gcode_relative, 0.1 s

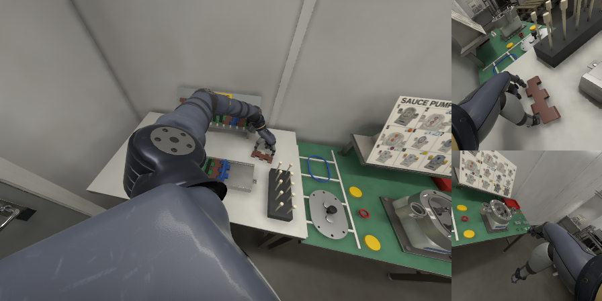R 478 -377 302, 26 0 -97, 97 -1 26, 96, tips 15 -12 123, 21 106 124, 4 106 125, -13 107 122, -28 104 102. L 522 399 19, -17 -12 -98, -57 82 0, 53, tips 15 -1 125, 15 -93 125, 6 -44 74, -10 -40 66, -21 -39 59. Base. Head 60 52. Camera 88 65 680, 31 53 -79, 87 -50 0

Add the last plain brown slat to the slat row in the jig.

T2 G91 G1 X-1.0 Y0.1 Z-1.4 A0.0 B0.0 C0.0 S52.6
